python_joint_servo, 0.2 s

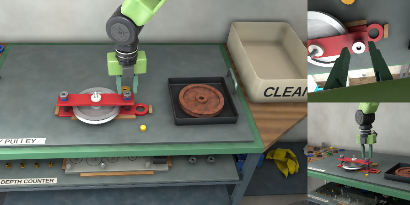R joints -4 45 101 0 34 65, 874 53 98, 0 0 -100, -88 -48 0, 38. Torso joints 658. Camera 567 758 775, 21 -70 -68, -94 -33 4
arm.servo_j([-0.065, 0.783, 1.763, 0.000, 0.595, 1.133])
arm.gripper.move(0.038)
torso.move(0.658)

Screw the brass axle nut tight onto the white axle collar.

arm.servo_j([-0.049, 0.769, 1.740, 0.000, 0.632, 0.907])
